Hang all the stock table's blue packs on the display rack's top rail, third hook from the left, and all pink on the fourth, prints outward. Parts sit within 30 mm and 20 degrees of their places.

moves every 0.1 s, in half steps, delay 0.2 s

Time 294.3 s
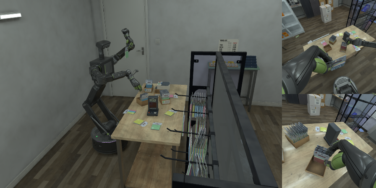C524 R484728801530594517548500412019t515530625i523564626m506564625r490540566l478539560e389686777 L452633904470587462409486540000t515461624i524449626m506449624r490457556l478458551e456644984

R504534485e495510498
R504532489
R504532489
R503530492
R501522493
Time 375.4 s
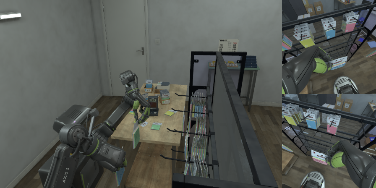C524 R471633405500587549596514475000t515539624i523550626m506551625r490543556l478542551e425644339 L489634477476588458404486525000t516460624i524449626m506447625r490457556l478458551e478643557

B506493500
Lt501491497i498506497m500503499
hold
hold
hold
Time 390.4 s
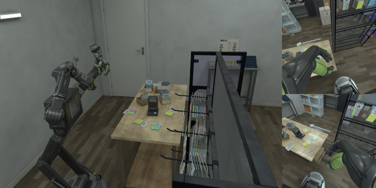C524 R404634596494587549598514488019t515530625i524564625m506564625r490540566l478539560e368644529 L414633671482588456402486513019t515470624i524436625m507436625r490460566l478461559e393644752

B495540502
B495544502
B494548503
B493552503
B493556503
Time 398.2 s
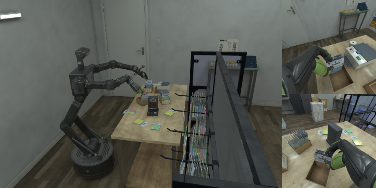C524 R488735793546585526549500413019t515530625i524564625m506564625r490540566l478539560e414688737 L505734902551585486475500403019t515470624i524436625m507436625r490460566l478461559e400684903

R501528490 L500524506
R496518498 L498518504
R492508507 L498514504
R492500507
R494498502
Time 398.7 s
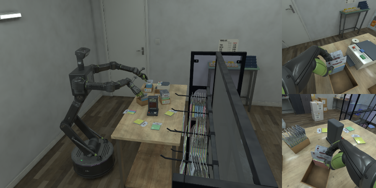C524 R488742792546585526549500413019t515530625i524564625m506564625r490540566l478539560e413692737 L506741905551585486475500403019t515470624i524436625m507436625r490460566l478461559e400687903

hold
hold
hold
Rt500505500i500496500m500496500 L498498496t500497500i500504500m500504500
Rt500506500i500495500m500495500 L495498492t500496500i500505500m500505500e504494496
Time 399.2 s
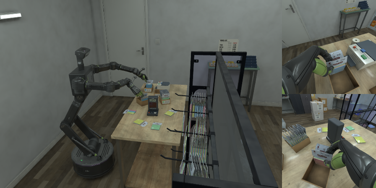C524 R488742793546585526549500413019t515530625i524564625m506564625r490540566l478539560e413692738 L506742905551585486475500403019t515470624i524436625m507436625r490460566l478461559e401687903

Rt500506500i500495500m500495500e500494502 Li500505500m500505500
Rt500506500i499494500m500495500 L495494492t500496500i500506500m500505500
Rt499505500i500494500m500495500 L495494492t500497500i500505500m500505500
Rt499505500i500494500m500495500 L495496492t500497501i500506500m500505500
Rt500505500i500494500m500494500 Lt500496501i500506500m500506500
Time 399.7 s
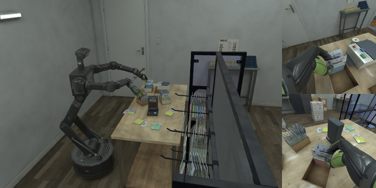C524 R488742793546585526549500413005t516537625i524557626m506558626r490540566l478539560e413691738 L506742904551585486475500403008t515466624i524443626m507442626r490460566l478461559e401686903

Rt500504499i499498499m500499499 Lt500496500
Rt501508497i499497498m500498498r500500499l501500499 Lt500493499
Rt501512495i498495497m499497497r500500497l501500497 Lt500495499i499503499m500501499
Rt502514495i499497498m499496498 Lt501492497i498505498m499503498r500500498l500500499
Rt502513495i499498498r500500497 L498496496t501488496i498507497m499506497r500500497l501500497
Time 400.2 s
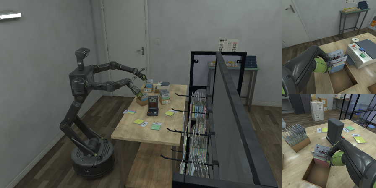C524 R488742793546585526549500413000t515540625i523551626m507554625r490540566l479539559e413691738 L505742903551585486475500403000t515462625i524448626m507448626r490460566l478461559e401686903

R498486498i500498498r500500497l501500498 L498484496t501488495
R496470498i500498498l501501498 L498468496i499507498r500500497
R496450498i500498498r500500497l500500498 L496448496t502488496r500500497l501500498
R496434500i499498498r500500497l500500498 L496432494l500500498
R496412500i499499498l500500498e502454502 L496412496r500500497l500500498
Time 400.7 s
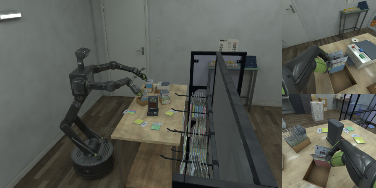C524 R488738793546585526549500413000t514540624i523550626m506554625r490540561l479540555e414689737 L506738903551585486475499403000t515461624i524450626m506449625r490460562l479461556e400684903

R496396500r500501497l500501498e500442502 L496394494l500500498e502484500
R493386492500498500500e498440498 L495384486498502500500r500499497l500499498e498454498
R491386485500496504500t502511496i499495497l500501498e495442490 L492388475496504498500e502442494
R483390463503492510500e492444469 L490390451490512499500e500454494
R474392442503488516500t501510497i499493498r500501499l500501499 L485404425484520501500r500499498l500499498e500468494
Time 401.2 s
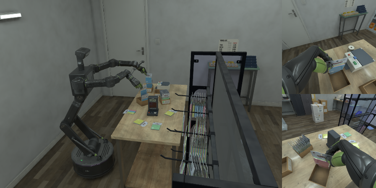C524 R487713793546585527550500413000t515542624i523554625m506554625r490541557l479541552e413674735 L505712901551585485474499404000t515461624i525450626m506449625r490460558l479460553e399673904

R463398435505484518500 L478410415482524499500e496472498
R453400437507480518500 L470412414482526499500e492472501
R446402442505478516500r499502499 L462414419484528501500r499498499
R438404448505476512500 L458416421486528501500
R430406453507474510500 L452416421488530499500
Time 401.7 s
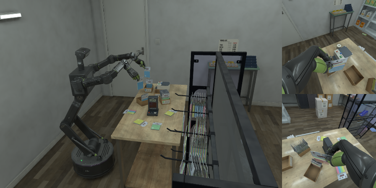C524 R478685779529589536560512421000t515542624i524553626m506554625r490542556l478542551e408661717 L499687880546581464455485412000t515461624i525450626m506449625r490459556l478459551e396665904

R427410455507474508500 L448418422490530499500
R421412458506472506500e462468447 L440420424492532501500
R415418460504470504500e452458445 L433424427494532500500
R409422463504470502500e448462446 L425426431496534500500
R405426465504470500500e444466446 L419428434496534500500
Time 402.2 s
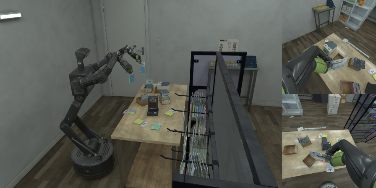C524 R458661767512588545577521439000t515542624i524553626m506554625r490543556l478542551e397652702 L485666859533577445433478429000t515461624i525450626m506449625r490457556l478459551e394659904

R401434465504468500500e446474450 L417432436498534500500
R399438465502466498500e442476452 L413436438500534498500
R397444467502466496500e443482454 L408442443504536498500
R394448470502466494500e449492460 L400446449506536500500
R398458471500468494500 L394452454506536500500
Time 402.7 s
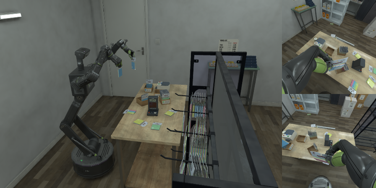C524 R431643758499587549592520466000t515542624i524553626m506554625r490543556l478542551e381644688 L462648841515576437414479454000t515461624i525450626m506449625r490457556l478459551e391653904

R404466473500472494500e458502469 L391458458508538497500
R422476480500478494500e456496471 L389462462512538497500e484476499
R443482486500482496500e466496480 L387466466512538497500e484472497
R467490492 L390474474514536497500
R490496497500496500500 L401484483514532497500
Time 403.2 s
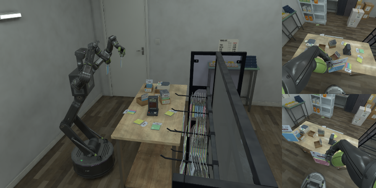C524 R407634752493587548599514490000t515542624i524553626m506554625r490543556l478542551e370644679 L432637830496582442403484484000t515461624i525450626m506449625r490457556l478459551e387646904

L419490488512526499500
R500498502 L441494492510520499500
L466494494
L486496497502504500500
hold
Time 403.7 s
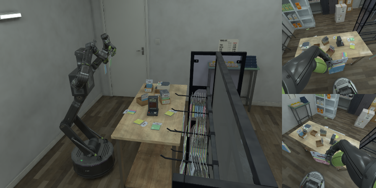C524 R404633751491587548599514493000t515542624i524553626m506554625r490543556l478542551e370644679 L410634826486588454401487506000t515461624i525450626m506449625r490457556l478459551e385643903

hold
hold
hold
L496498504
R496498502
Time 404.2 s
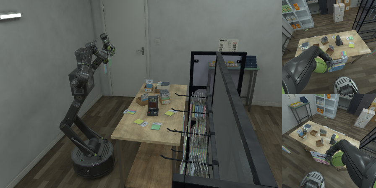C524 R404633751491587548599514493000t515542624i524553626m506554625r490543556l478542551e370644679 L409634826485588455401487507000t515461624i525450626m506449625r490457556l478459551e385643903

hold
hold
L498500500i497507497m499506497
hold
hold
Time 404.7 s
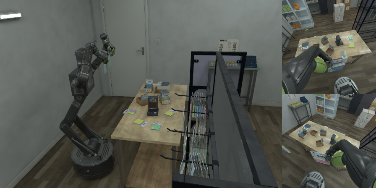C524 R404633751491587548599514493000t515542624i524553626m506554625r490543556l478542551e370644679 L409634826485588455401487507000t515461624i525450626m506449625r490457556l478459551e385643903

hold
hold
hold
hold
hold
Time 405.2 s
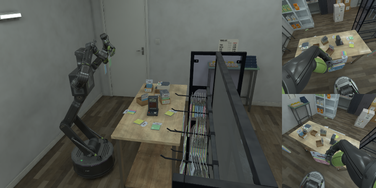C524 R404633751491587548599514493000t515542624i524553626m506554625r490543556l478542551e370644679 L409634826485588455401487507000t514461624i524450625m505449625r490457556l478459551e385643903

hold
hold
Ri498493497
hold
hold
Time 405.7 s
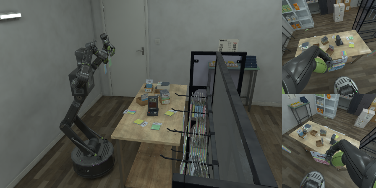C524 R404633751491587548599514493000t515542624i524553626m506554625r490543556l478542551e370644679 L409634826485588455401487507000t514461624i524450625m505449625r490457556l478459551e385643903

hold
B500497500
B501491499
B502485499
B503479498
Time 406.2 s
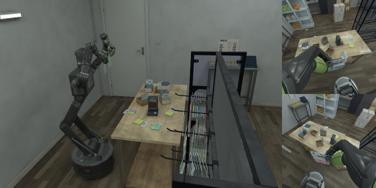C524 R404633751491588547599514493000t514542624i524553625m506554625r490543556l478542551e370644677 L409634826485588454401487507000t514461624i524450625m505449625r490457556l478459551e385643902

B504473497
B505467497
B505462497
B506458497
B507454496
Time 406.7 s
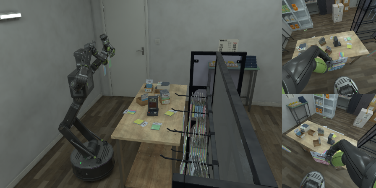C524 R405633736492587548599514492000t514542624i524553625m506554625r490543556l478542551e369644661 L411634811485588455401487508000t514461624i524450625m505449625r490457556l478459551e387643885

B507450495
B507445495
B508442495
R495498492 L495496492500500500500 B508440495
B508438494
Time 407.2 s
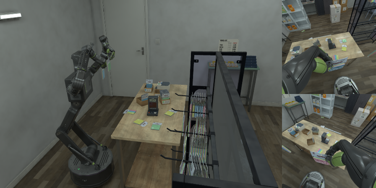C524 R405633708492588548599514491000t514542624i524553625m506554625r490543556l478542551e369644633 L413634783484588455401487510000t514461624i524450625m505449625r490457556l478459551e390643856

B509437494
B509435494
B509435495
B509435495
B509434494
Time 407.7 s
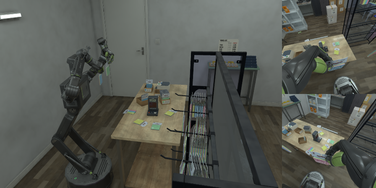C524 R405633671493587548598514488000t514542624i524553625m506554625r490543556l478542551e367644597 L414634746483588455402487512000t514461624i524450625m505449625r490457556l478459551e393643820

B508437494
B508438495
B508441495
B508444495
B507447495
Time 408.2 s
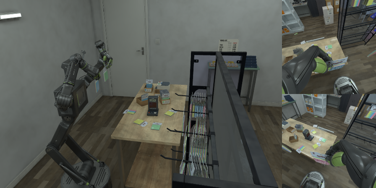C524 R405633634494587548598514487000t514542624i524553625m506554625r490543556l478542551e365644562 L415634709482588456402487514000t514461624i524450625m505449625r490457556l478459551e396643784

B507450496
B506454496
Lt501488496i498506498 B506459496
B505464496
B504469497
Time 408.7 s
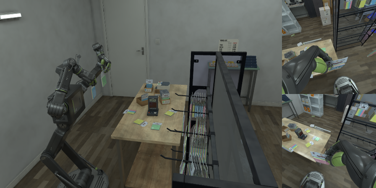C524 R404634605495587548598514485000t514542624i524553625m506554625r490543556l478542551e363644535 L415634680481588456402487515000t514461624i524450625m505449625r490457556l478459551e397643757

B503474498
B503480499
B502486499
B501492499
B501497500
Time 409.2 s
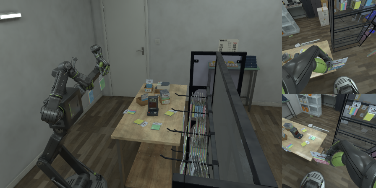C524 R403633590496587548598514484000t514542624i524553625m506554625r490543556l478542551e362644522 L415634664481588456402487516000t514461624i523450626m505449625r490457556l478459551e398643744

B503497500
B505492499
B509486498
B512481498
B516477498
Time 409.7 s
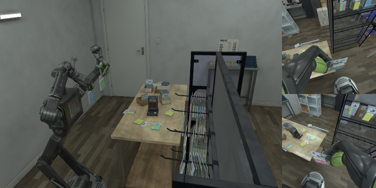C524 R403633588496588548598514484000t514542624i524553625m506554625r490543556l478542551e363644517 L416634663481587455402487517000t514461624i523450626m505449625r490457556l478459551e400643739

B519472497
B521467497
B524463497
B527459496
B529456495
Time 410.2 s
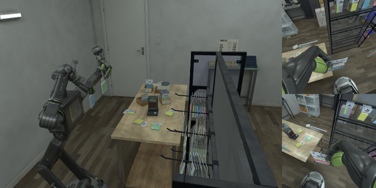C524 R410633570496588548598514483000t514542624i524553625m506554625r490543556l478542551e369644499 L423634644480588456402487517000t514461624i523450626m505449625r490457556l478459551e408643721

B531452495
B533449495
B535446495
B536444495
B538441494
